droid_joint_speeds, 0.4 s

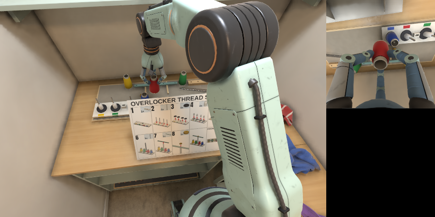R joints -18 35 74 -2 67 -34, 557 180 226, -1 0 -100, 61 80 -1, 35, tips 0 -26 146, 22 12 146, -22 12 146. Torso joints 315. Base. Camera 41 201 707, 58 -7 -81, -12 -99 0

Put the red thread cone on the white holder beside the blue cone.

[-0.35, 0.28, -0.48, -0.04, 0.22, 0.10, 0.86, 0.000, 0.000, 0.000, 0.000, 0.000, 0.000, 0.000, 0.000, 0.000, 0.000, 0.000, 0.000, 0.000]
